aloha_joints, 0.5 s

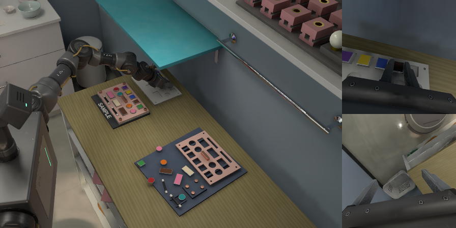R joints -17 134 21 114 -68 37 136, 416 -451 257, 0 0 -100, 0 100 0, 110. L joints 95 70 -122 71 -22 -11 -64, 629 713 29, 68 29 -68, 39 -92 0, 25. Torso joints 620. Base. Camera 421 -803 1289, 10 71 -69, 99 -14 0
[1.653, 1.222, -2.136, 1.237, -0.375, -0.196, -1.122, 0.22, -0.302, 2.346, 0.373, 1.985, -1.194, 0.644, 2.381, 1.00, 0.620, 0.000, 0.000, 0.000]

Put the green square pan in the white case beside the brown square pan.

[1.666, 1.221, -2.134, 1.238, -0.398, -0.195, -1.125, 0.36, -0.301, 2.345, 0.373, 1.985, -1.194, 0.644, 2.381, 1.00, 0.620, 0.000, 0.000, 0.000]
